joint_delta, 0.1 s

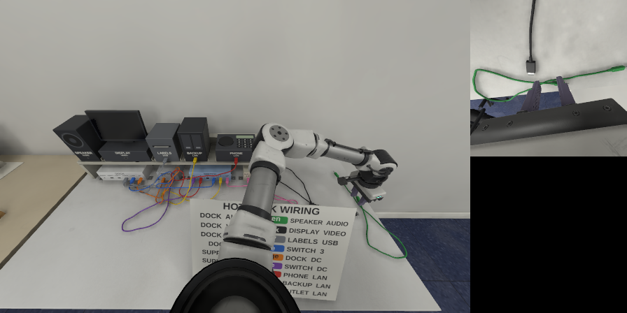R joints 11 100 106 86 -99 -62 -12, 605 -503 59, 3 -24 -97, 99 13 0, 32. Torso joints 627. Base. Head 0 43. Camera 253 0 624, 73 0 -68, 0 -100 0

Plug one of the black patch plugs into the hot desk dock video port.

R500499499501500500504500 B500500500
